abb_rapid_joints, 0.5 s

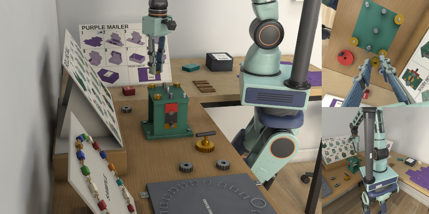R joints -7 11 12 118 -3 51 -128, 408 125 220, 1 0 -100, 50 86 1, 24. Torso joints 388. Base. Camera 193 1386 633, 14 -90 -41, -99 -16 3
MoveAbsJ [-7.3,10.7,12.3,118.0,-3.3,50.9,-128.3], vmax, fine, tool0;
g_MoveTo 24.0;
Set_torso [387.9];
Set_base [0.0,0.0,0.0];

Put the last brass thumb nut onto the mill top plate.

MoveAbsJ [-14.7,4.3,22.0,127.5,-2.3,48.2,-139.3], vmax, fine, tool0;
g_MoveTo 1.1;
Set_base [0.1,0.0,0.0];
